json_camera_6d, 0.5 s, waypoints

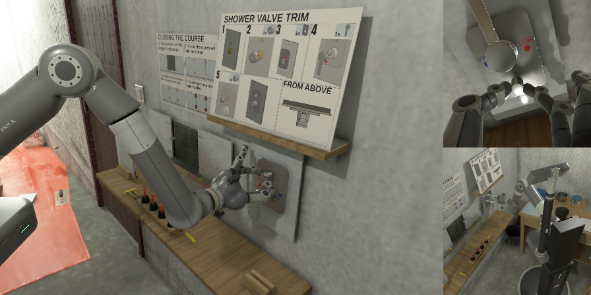R 121 91 900, 76 -23 60, -59 -64 50, 17, tips 0 -21 176, 30 101 174, 0 19 178, -30 103 173. Base. Camera 749, 0 -93 -37
{"arm": {"position": [0.121, 0.091, 0.900], "rotation": [-0.274, 0.733, 0.623, -0.586, -0.641, 0.496], "gripper": 0.017, "thumb": [0.000, -0.021, 0.176], "index": [0.030, 0.101, 0.174], "middle": [0.000, 0.019, 0.178], "ring": [-0.030, 0.103, 0.173]}, "base": [0.000, 0.000, 0.000]}

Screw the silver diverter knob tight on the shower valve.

{"arm": {"position": [0.120, 0.092, 0.901], "rotation": [-0.535, 0.303, 0.788, -0.370, -0.923, 0.103], "gripper": 0.003, "thumb": [0.000, 0.001, 0.166], "index": [0.030, 0.094, 0.177], "middle": [0.000, -0.014, 0.161], "ring": [-0.030, 0.109, 0.170]}, "base": [0.000, 0.000, 0.000]}
